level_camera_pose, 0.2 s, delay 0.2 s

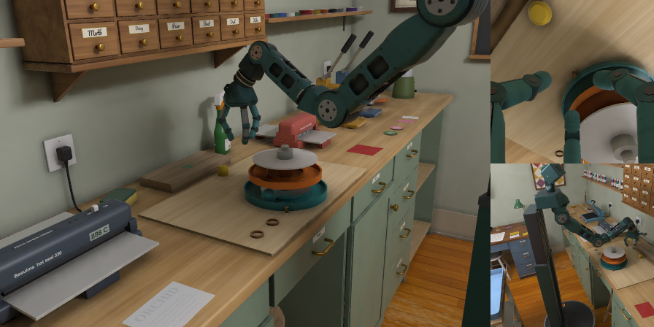R -21 353 1266, 1 100 -1, 95 -1 -31, 51, tips 0 -34 153, 30 17 153, -29 17 153. Base. Camera 502, -1 33 95, 100 4 0
R495588566501600499595499469051t500500500i500500500m500500500 B500500500

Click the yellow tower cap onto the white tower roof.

R480593580500600500595500469051t500501500
